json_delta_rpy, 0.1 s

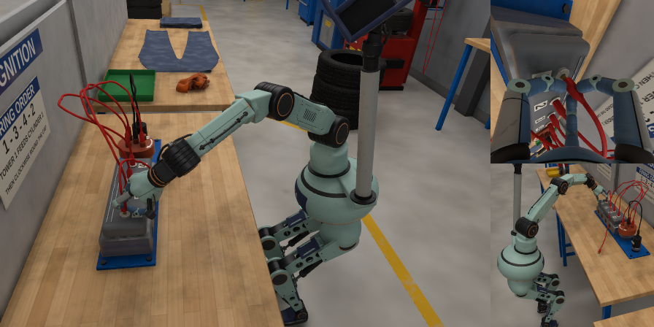R 674 323 152, 65 -22 -73, 69 -22 68, 18, tips 0 -18 132, 15 7 132, -14 7 132. Base. Camera 514 1176 834, -17 -82 -54, -98 16 6

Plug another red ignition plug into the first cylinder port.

{"arm": {"position": {"x": -0.3, "y": 0.4, "z": -1.8}, "grip": 0.01, "index": {"index_x": -1.0, "index_y": -1.0, "index_z": -1.0}, "middle": {"middle_x": 1.0, "middle_y": -0.1, "middle_z": -1.0}}}
